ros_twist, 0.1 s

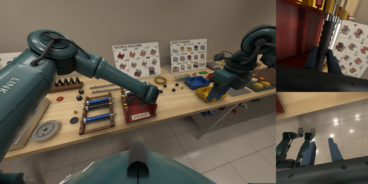R 377 -309 224, -1 1 -100, 26 -96 -1, 32. L 526 -4 112, 74 21 -64, 62 17 77, 24. Base. Head 0 42. Camera 113 0 491, 74 0 -67, 0 -100 0

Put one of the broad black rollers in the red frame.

right_twist: {linear: {x: 0.000, y: 0.000, z: 0.000}, angular: {x: 0.00, y: 0.00, z: 0.00}}
right_gripper: {position: 0.032}
left_twist: {linear: {x: -0.003, y: 0.000, z: -0.025}, angular: {x: 0.00, y: 0.00, z: 0.00}}
left_gripper: {position: 0.000}
cmd_vel: {linear: {x: 0.000, y: 0.000}, angular: {z: 0.00}}
head: {pan: 0.00, tilt: 0.00}
